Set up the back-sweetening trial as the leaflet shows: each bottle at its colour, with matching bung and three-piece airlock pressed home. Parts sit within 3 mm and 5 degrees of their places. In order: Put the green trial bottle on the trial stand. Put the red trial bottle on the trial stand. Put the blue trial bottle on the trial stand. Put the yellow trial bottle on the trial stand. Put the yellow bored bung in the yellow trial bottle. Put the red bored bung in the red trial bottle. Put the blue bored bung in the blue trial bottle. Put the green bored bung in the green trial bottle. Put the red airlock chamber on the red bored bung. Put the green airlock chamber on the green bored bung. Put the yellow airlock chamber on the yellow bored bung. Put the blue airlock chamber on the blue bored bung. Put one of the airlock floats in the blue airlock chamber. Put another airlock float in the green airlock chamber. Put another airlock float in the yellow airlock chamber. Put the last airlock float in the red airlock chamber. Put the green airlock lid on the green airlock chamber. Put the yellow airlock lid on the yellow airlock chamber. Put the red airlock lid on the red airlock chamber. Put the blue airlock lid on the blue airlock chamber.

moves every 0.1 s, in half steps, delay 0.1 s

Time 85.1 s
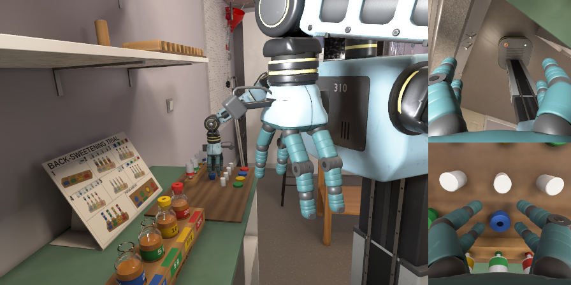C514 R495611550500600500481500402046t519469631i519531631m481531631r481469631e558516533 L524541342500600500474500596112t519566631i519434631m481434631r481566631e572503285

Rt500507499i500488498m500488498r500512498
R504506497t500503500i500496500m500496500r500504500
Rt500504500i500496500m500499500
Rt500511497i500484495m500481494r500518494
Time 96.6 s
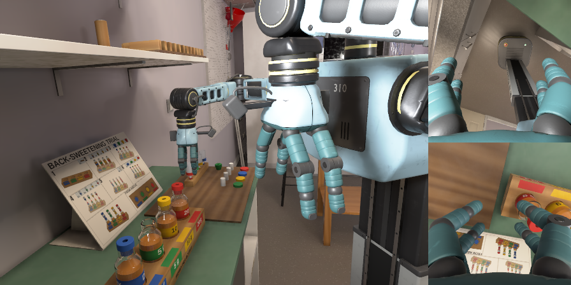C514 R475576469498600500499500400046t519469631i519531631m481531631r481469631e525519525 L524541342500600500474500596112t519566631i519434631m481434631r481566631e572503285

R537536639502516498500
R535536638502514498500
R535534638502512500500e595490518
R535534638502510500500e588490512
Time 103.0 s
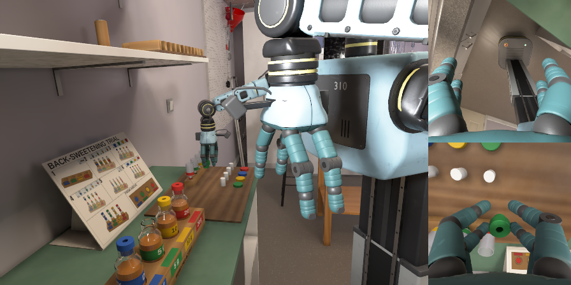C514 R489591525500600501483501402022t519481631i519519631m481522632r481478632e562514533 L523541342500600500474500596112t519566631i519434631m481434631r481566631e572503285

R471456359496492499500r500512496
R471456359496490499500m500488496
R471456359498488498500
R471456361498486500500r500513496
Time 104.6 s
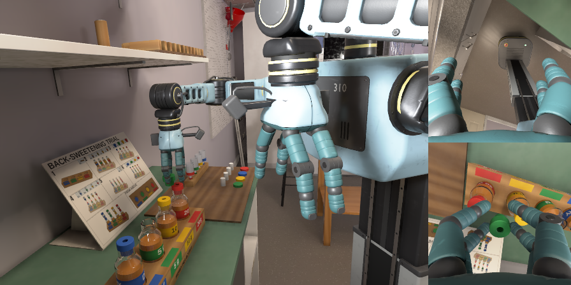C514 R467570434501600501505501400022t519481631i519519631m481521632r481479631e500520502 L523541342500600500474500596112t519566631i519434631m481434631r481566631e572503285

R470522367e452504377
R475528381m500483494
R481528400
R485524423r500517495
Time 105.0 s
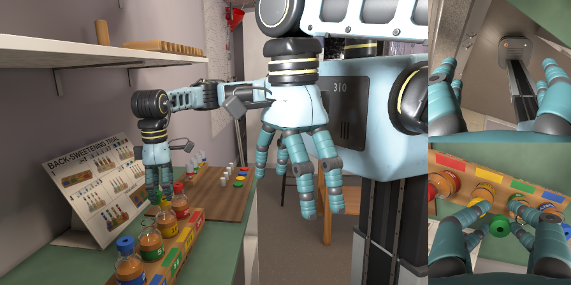C514 R462573412501600501507501400022t519481631i519519631m481521632r481479631e491521482 L523541341500600500474500596112t519566631i519434631m481434631r481566631e572503285

R491516453m500482494
R496510478
Rr500518494
hold
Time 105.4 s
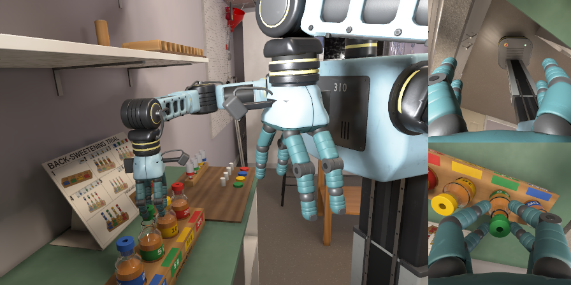C514 R460576401500600501507501400022t519481631i519519631m481521631r481478632e490522472 L524541341500600500474500596112t519566631i519434631m481434631r481566631e572503285

Rm500481493
Rr500519493
Rr500520493
Rm500480493
R501498506
Rr500521492
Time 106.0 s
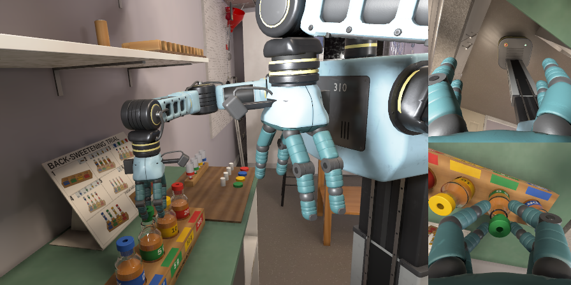C514 R460577401500600500507500400022t519481631i519519631m481522632r481478632e490522472 L524541341500600500474500596112t519566631i519434631m481434631r481566631e572503285

Rm500479492
Rr500522492
Rr500522491
Rm500478491
Rr500523491
R502500502
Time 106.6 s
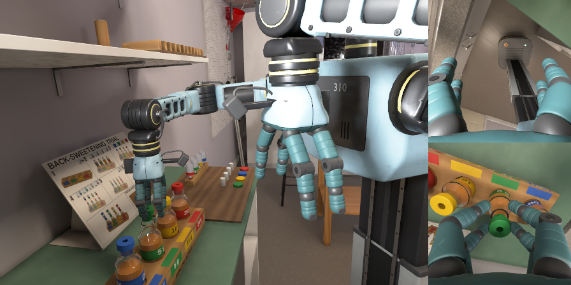C514 R459577401500600500507500400022t519481631i519519631m481522632r481478632e490522472 L524541341500600500474500596112t519566631i519434631m481434631r481566631e572503285

R502504502m500477491
R502506502r500524490
R500510502
R500510502m500476490
R502512502
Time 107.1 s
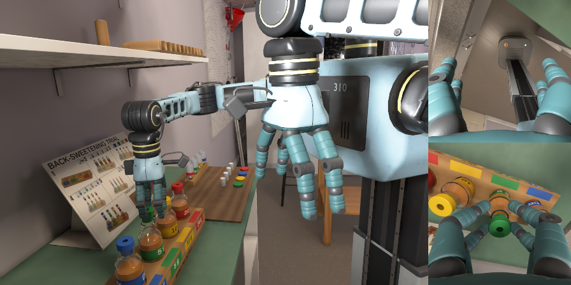C514 R459578401500600500507500400022t519481631i519519631m481522632r481478632e490522472 L524541341500600500474500596112t519566631i519434631m481434631r481566631e572503285

R502512502r500525489
R502512502m500475489
R502514502
R502514502r500525489
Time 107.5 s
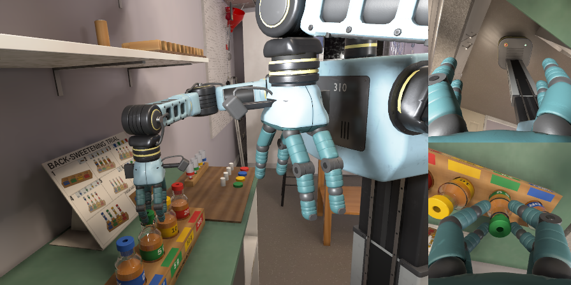C514 R459580401500600500507500400022t519481631i519519631m481522632r481479631e490523472 L524541341500600500474500596112t519566631i519434631m481434631r481566631e572503285

R502512502m500474489r500526489
hold
Rr500527488
Rm500473488
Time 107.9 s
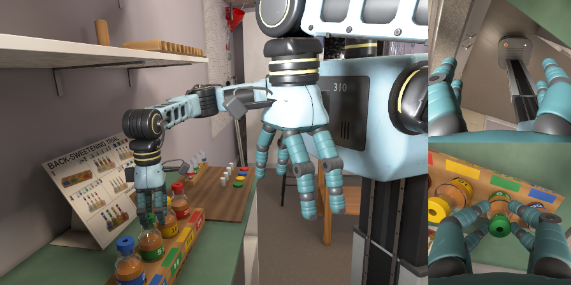C514 R459582401500600500507500400022t519481631i519519631m481521631r481478631e490524472 L524541341500600500474500596112t519566631i519434631m481434631r481566631e572503285

hold
hold
R502504502r500528488
R502508502m500472488r500528487
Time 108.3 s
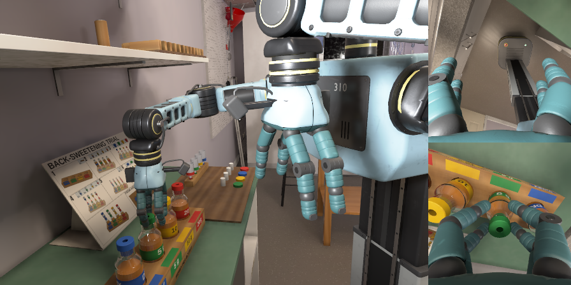C514 R459582401500600500507500400022t519481631i519519631m481521631r481478631e490524472 L524541341500600500474500596112t519566631i519434631m481434631r481566631e572503285

R502514502
R500516502m500472487r500529487
R500516502
Rt500493500i500507500m500478489r500523489
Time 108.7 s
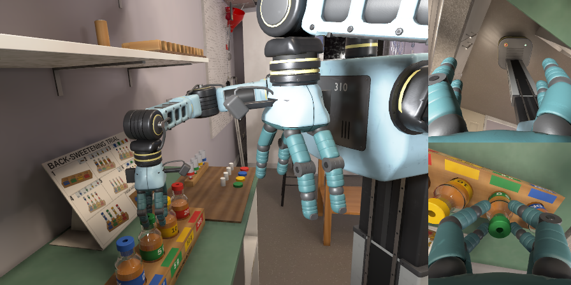C514 R460583401499600500507500400022t519481631i519519631m481521631r481478631e490524472 L524541341500600500474500596112t519566631i519434631m481434631r481566631e572503285

R500506502t500481500i500519500m500491494r500511494
R500498502500500498500t500480500i500521500m500497497r500505496
R500494502m500500499r500502498
Rm500503500r500498499
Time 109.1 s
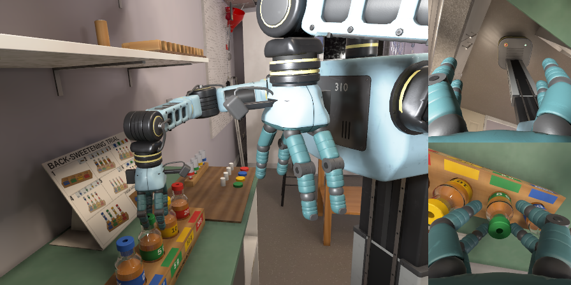C514 R459583401499600500507500400052t519465631i519533631m481522629r481477629e490525472 L524541341500600500474500596112t519566631i519434631m481434631r481566631e572503285

Rm500506501r500495500
Rm500509501r500492501
Rm500513502r500489502
Rm500512501r500487502
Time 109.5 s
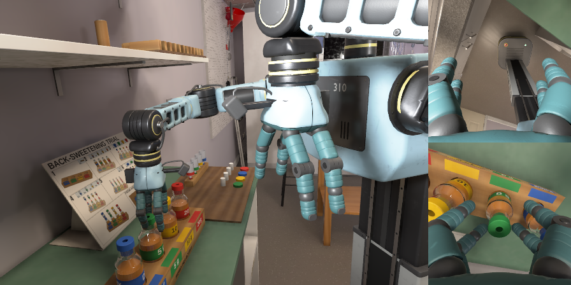C514 R459582401500600500507500400065t519459631i519541631m481528630r481473629e490524472 L524541341500600500474500596112t519566631i519434631m481434631r481566631e572503285

Rm500509501r500490501
Rr500493501
Rm500503500
hold
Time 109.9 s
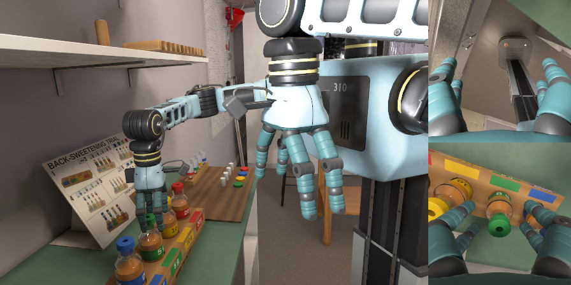C514 R459582401500600500507500400065t519459631i519541631m481539631r481461631e490524472 L524541341500600500474500596112t519566631i519434631m481434631r481566631e572503285

R503492504
R503478504
R503466516
R506460542
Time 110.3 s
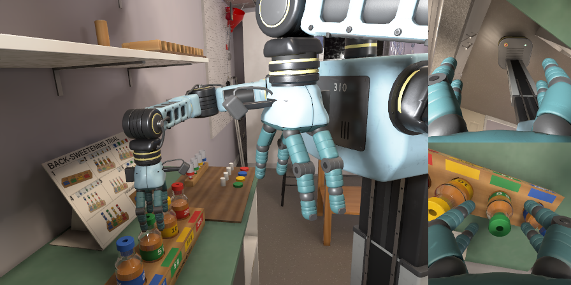C514 R459581401500600500507500400065t519459631i519541631m481541631r481459631e490524472 L524541341500600500474500596112t519566631i519434631m481434631r481566631e572503285

R509462576500502500500t500505500i500495500m500495500r500505500
R510468606
R511474628500504500500t500505500i500495500m500495500
R513480640500506500500t500505500i500495500m500495500r500505500
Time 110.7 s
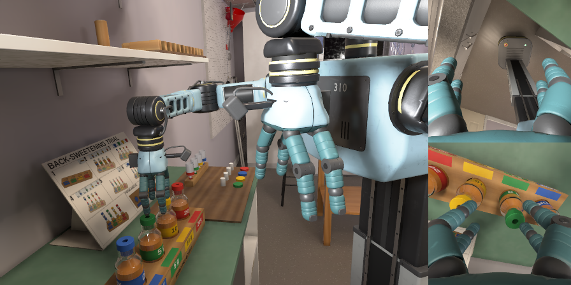C514 R460575411499600500506500400059t519463631i519538631m481538631r481462631e491522482 L524541341500600500474500596112t519566631i519434631m481434631r481566631e572503285

R514484644502510498500i500495500m500495500r500505500
R516488646502512498500t500501500i500498500m500498500r500502500
R514492646502514498500t500508499i500488498m500488498r500512498
R514498644502518498500t500501500i500499500m500499500r500501500
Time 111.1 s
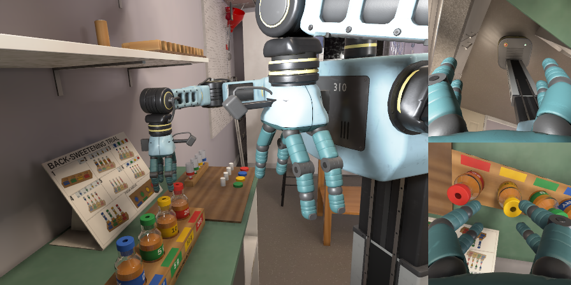C514 R462572433499600499502499400050t519467631i519533631m481533631r481466631e500521501 L524541342500600500474500596112t519566631i519434631m481434631r481566631e572503285

R513504642502526498500t500507499i500489498m500489498r500511498
R514510638502534498500t500497501i500503501m500503501r500497501
R514516626502540500500
R511520610502544500500r500495501
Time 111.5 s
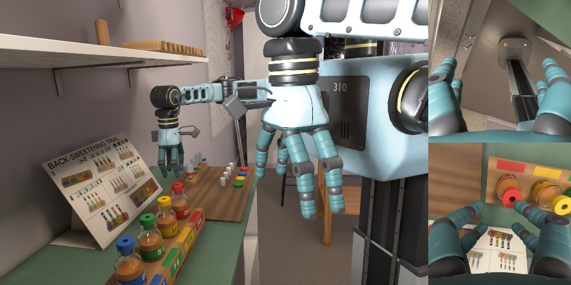C514 R464573456500600499489499401038t519472631i519526630m481526630r481474631e513520516 L524541342500600500474500596112t519566631i519434631m481434631r481566631e572503285

R510522596502546500500i500503500r500497500
R509522588502548500500
R507522590502548500500m500501500
R508522596502548500500
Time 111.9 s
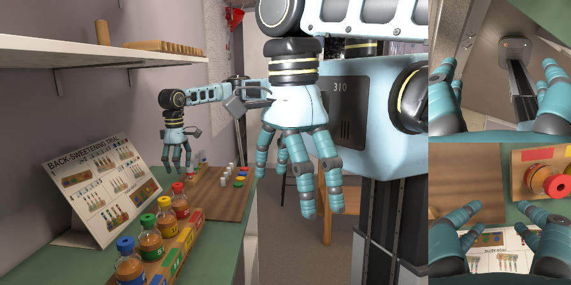C514 R465576474500600500464499407047t519468632i519531631m481531631r481469631e524520524 L524541342500600500474500596112t519566631i519434631m481434631r481566631e572503285

R509522608500548500500
R511520622500548500500
R511520632500546500500
R512520636502542500500
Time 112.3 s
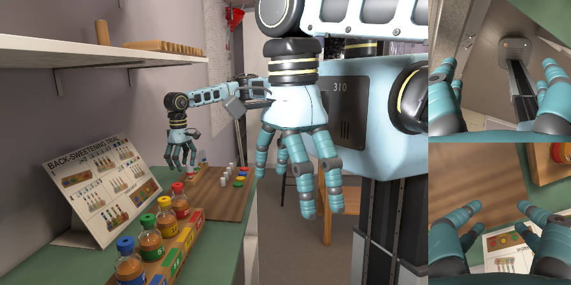C514 R466580491500600499440499420047t519468632i519531631m481531631r481468631e533519528 L524541342500600500474500596112t519566631i519434631m481434631r481566631e572503285

R512522638502534500500e548498515
R513526640502526500500e539500513
R512528634502518500500e531502510
R512528626e520500506
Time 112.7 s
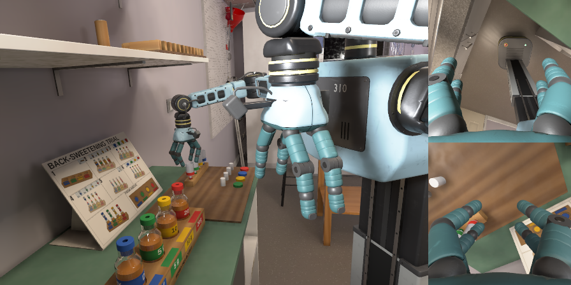C514 R468584513500600499425500434047t519468632i519531631m481531631r481468631e541518531 L524541342500600500474500596112t519566631i519434631m481434631r481566631e572503285

R511524610e509500502
R509520590e504502501
R508514564
R505508536
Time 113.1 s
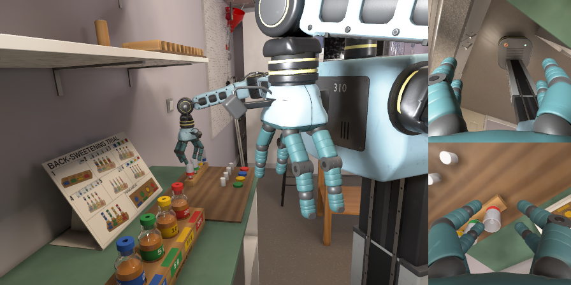C514 R469589532501600499422500438047t519468632i519531631m481531631r481468631e544518532 L524540342500600500474500596112t519566631i519434631m481434631r481566631e572503285

hold
hold
hold
hold
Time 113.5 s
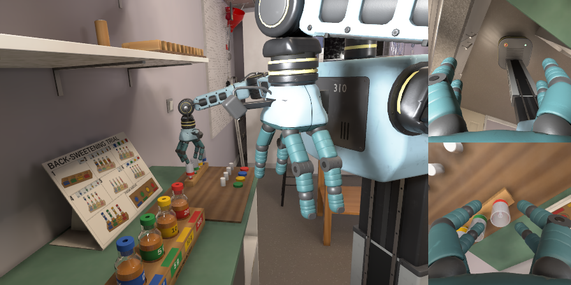C514 R469590537500600500422500438047t519468632i519531631m481531631r481468631e544518532 L523541342500600500474500596112t519566631i519434631m481434631r481566631e572503285

hold
hold
R503498495
hold
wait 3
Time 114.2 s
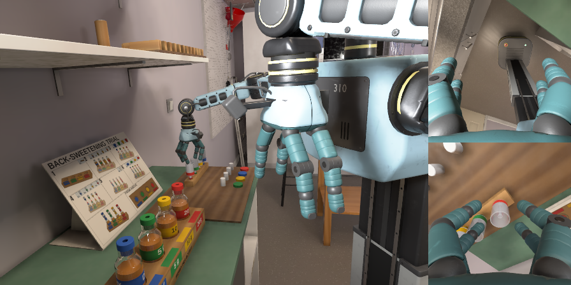C514 R469590537500600500422500437047t519468632i519531631m481531631r481468631e544518532 L523541342500600500474500596112t519566631i519434631m481434631r481566631e572503285

R504516497
R504536497
R504552497
R502556498
R502546498
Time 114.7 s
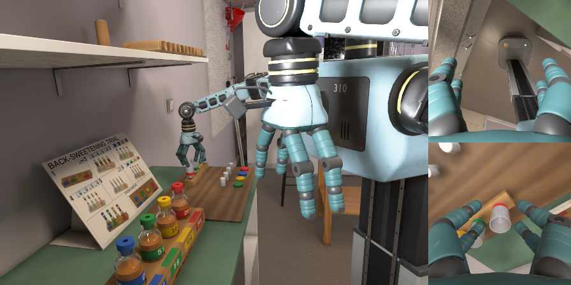C514 R470594536501600500422501437047t519468632i519531631m481531631r481468631e543518531 L524541342500600500474500596112t519566631i519434631m481434631r481566631e572503285

R502534498t500507500i500494500m500494500r500506500
R504520497t500504499i500496499m500495499r500505499
Rt500514496i500480495m500480495r500521495
Rt500506500i500495500m500495500r500505500
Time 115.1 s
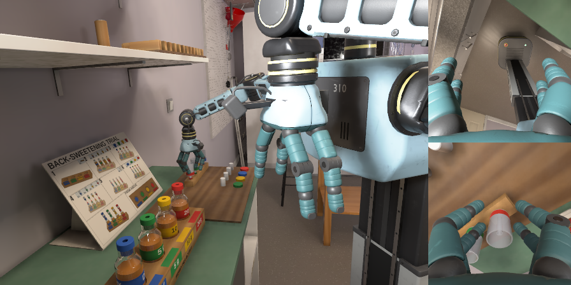C514 R470601536501600500422501437040t519473631i519528631m481528631r481472631e541519531 L523541342500600500474500596112t519566631i519434631m481434631r481566631e572503285

R502500500i500497501m500502501r500498501
Rt500501500i500498500m500494499r500506499
Rt500513495i500479492m500476491r500525491
Rt500523489i500465481m500462480r500539480
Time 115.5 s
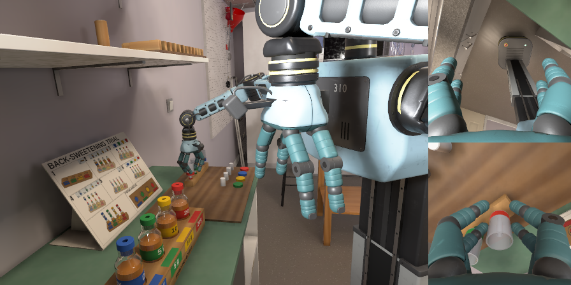C514 R470602536500600500422500437025t519479631i519521630m481525631r481475631e541519531 L524541342500600500474500596112t519566631i519434631m481434631r481566631e572503285

Rt500520490i500469482m500461479r500539479
Rt500489505i500516507m500497501r500502501
Rt500488506i500519508r500503501
R504488499m500496501
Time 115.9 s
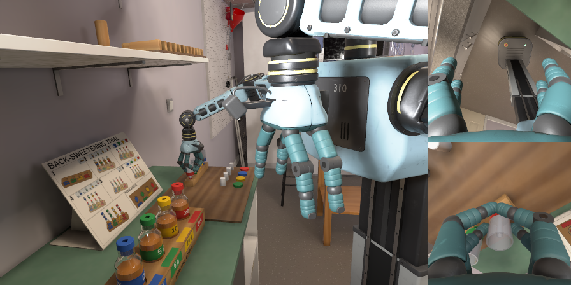C514 R470602536500600500422500437000t519490626i519503624m481523630r481477631e541519531 L523541342500600500474500596112t519566631i519434631m481434631r481566631e572503285

R502468500m500494500r500505500
R501450485i500503501r500506499
R501434463m500493499r500507499
R501430433500498500500m500492498r500508498
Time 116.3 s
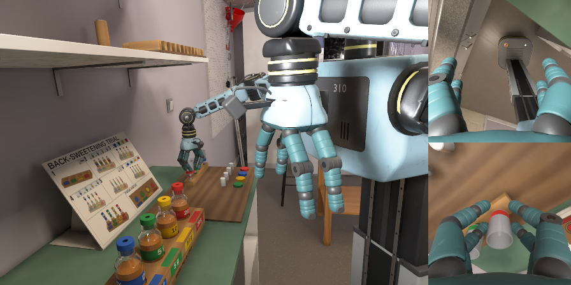C514 R470598536500600500422500437024t519480631i519520631m481524632r481476632e542518531 L523541342500600500474500596112t519566631i519434631m481434631r481566631e572503285

R502430404500496500500
R502434382500494500500m500491497r500509497
R502436371498490500500
R501440367498486500500m500490497r500510497
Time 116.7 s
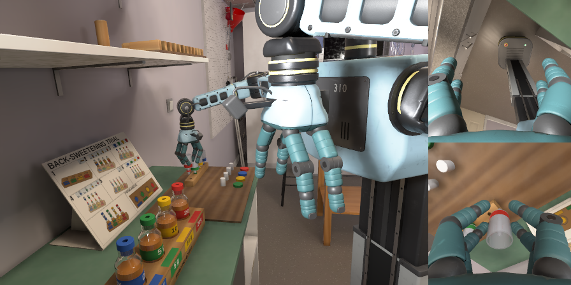C514 R469587523500600501423500436024t519480631i519520631m481523632r481476632e544517532 L524541342500600500474500596112t519566631i519434631m481434631r481566631e572503285

R502442365498480498500m500489497r500511497
R505450377500472498500
R507458399500464498500m500488497r500512496
R506470427498456500500
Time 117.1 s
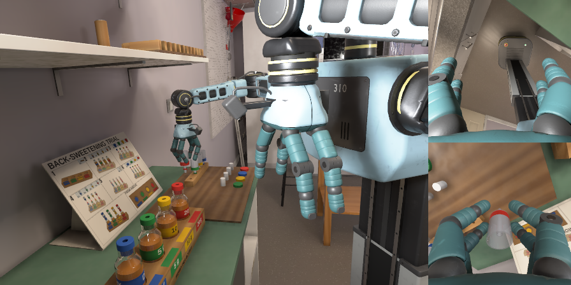C514 R469578502500600501430500429024t519480631i519520631m481523632r481477632e540517531 L523541342500600500474500596112t519566631i519434631m481434631r481566631e572503285

R505480454498452500500m500487496r500513496
R507488474498452500500r500513496
R505492485500452498500m500486496r500514496
R506492487500452500500m500485495r500514495
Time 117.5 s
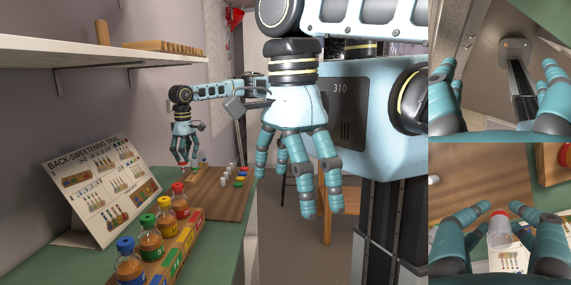C514 R470574492500600500450500413024t519480631i519520631m481523632r481477632e537518530 L524541342500600500474500596112t519566631i519434631m481434631r481566631e572503285

R505490483500452500500r500515495
R505486473500452500500m500484495
R504480458500452500500r500516495
R504470436500454500500
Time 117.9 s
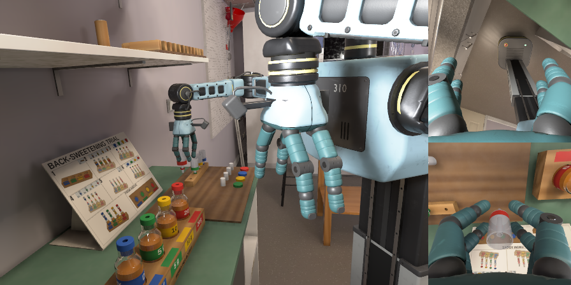C514 R470573490500600500475500403024t519480631i519520631m481523632r481477631e536518529 L523541342500600500474500596112t519566631i519434631m481434631r481566631e572503285

R503458410500458500500m500483494r500517494
R505454387500466500500e428498467 Le500498500
R506456371500474500500m500482494r500518494e418496457
R507464368500484500500e415494449
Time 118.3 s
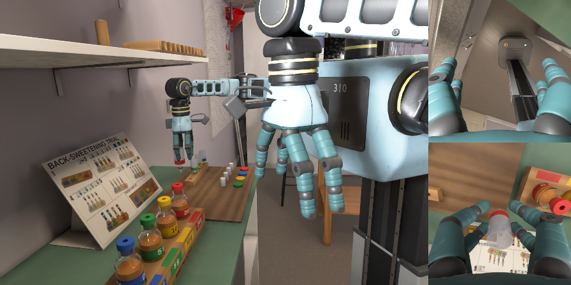C514 R470567477500600500499500400024t519480631i519520631m481523632r481477631e528518526 L524541342500600500474500596112t519566631i519434631m481434631r481566631e572503285

R508478374m500481493r500519494e420494444
R507492389
R507504409m500480493r500520494
R506508436r500520493
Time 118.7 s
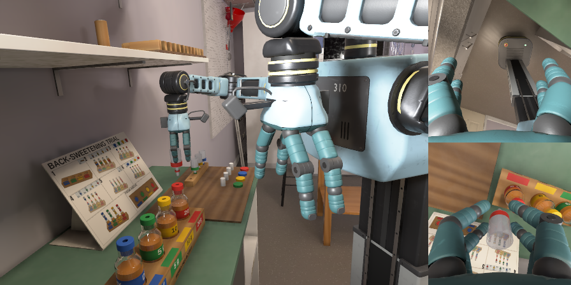C514 R471563456500600501506501400024t519480631i519520631m481523632r481477631e515517518 L523541342500600500474500596112t519566631i519434631m481434631r481566631e572503285

R505506464r500521493
Rm500479492
R503500495r500522492
Rm500478492
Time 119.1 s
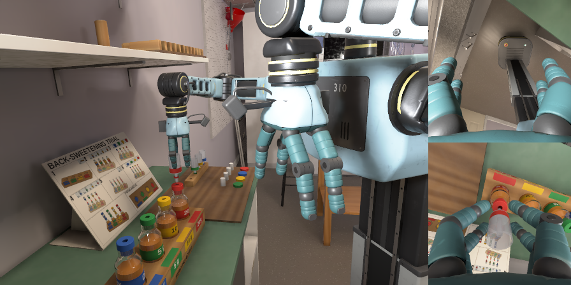C514 R471564448500600501506501400024t519480631i519520631m481522632r481477632e510518513 L524541341500600500474500596112t519566631i519434631m481434631r481566631e572503285

R502500500r500523492
hold
Rm500477491r500524491
R502500502
R503500504r500525491
Rm500476491
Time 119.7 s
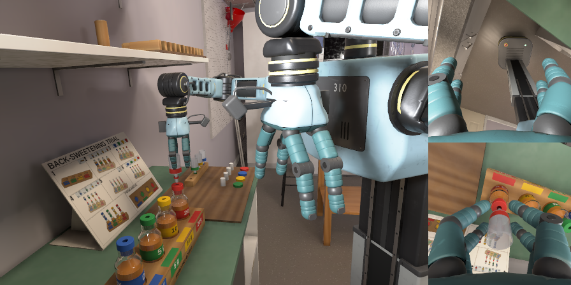C514 R471564448500600500506500400024t519480631i519520631m481522631r481477632e510518513 L524541342500600500474500596112t519566631i519434631m481434631r481566631e572503285

Rm500476490r500526490
Rm500475490
Rr500527490
hold
R502500500m500474489r500527489
R502502500r500528489
R504506499498500502500m500473489
R504508499
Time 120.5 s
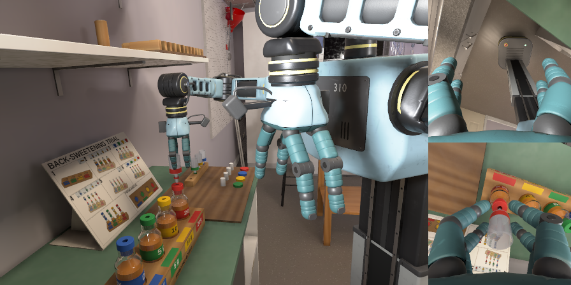C514 R471564448500600500506500400024t519480631i519520631m481522631r481478632e510518514 L524541342500600500474500596112t519566631i519434631m481434631r481566631e572503285

R504510499r500529488
R502510500m500472488
R502512502
R502512502m500471488r500530487
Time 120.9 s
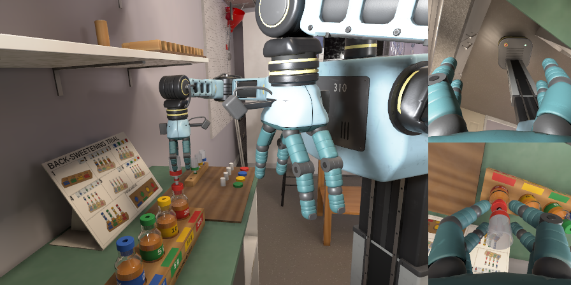C514 R471566448499600500506500400024t519480631i519520631m481522632r481478632e510518514 L524541342500600500474500596112t519566631i519434631m481434631r481566631e572503285

R502512502
R502510500m500471487
R502510500m500470487r500531486
hold
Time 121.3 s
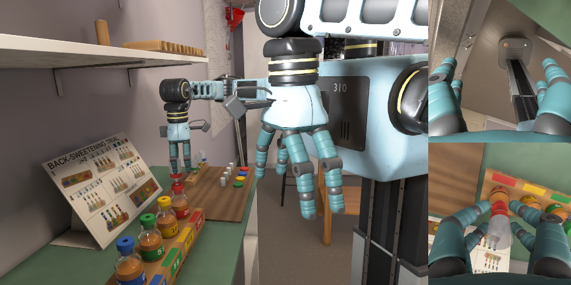C514 R471568448499600500506500400024t519480631i519520631m481522632r481478632e511519514 L524541342500600500474500596112t519566631i519434631m481434631r481566631e572503285

Rr500532486
Rm500469486
Rr500532485
Rr500533485
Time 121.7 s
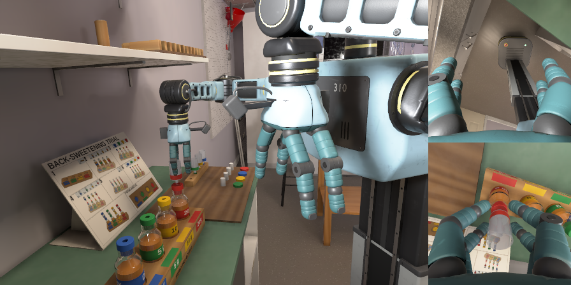C514 R471569448499600500506500400024t519480631i519520631m481522632r481478632e511519514 L524541342500600500474500596112t519566631i519434631m481434631r481566631e572503285

Rm500468486
R502504500m500468485r500533484
R502510500
R502514500m500467485r500534484
R502520502r500534484
R502522502m500466484
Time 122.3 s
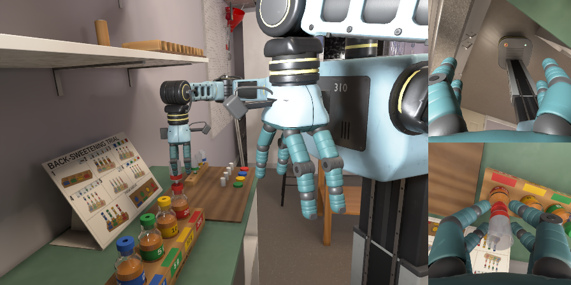C514 R471569448499600499506500400024t519480631i519520631m481522631r481478631e511519514 L524540342500600500474500596112t519566631i519434631m481434631r481566631e572503285

Rr500534483
R500512500t500488500i500512500m500477489r500524488
R500502500t500479500i500521500m500488494r500513493
R500496502m500492495r500510495
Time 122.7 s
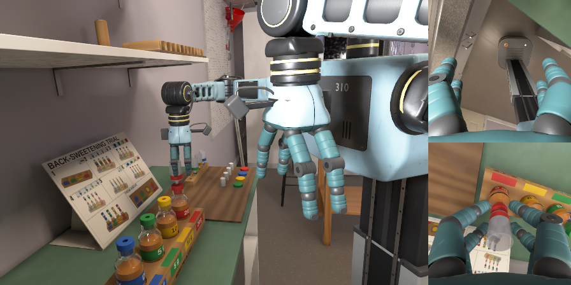C514 R472570448498600499506500400029t519477632i519522631m481522631r481477631e511520514 L524541341500600500474500596112t519566631i519434631m481434631r481566631e572503285

R502494502m500495497r500507497
Rm500498498r500504498
Rm500500499r500501499
Rm500503500r500497500
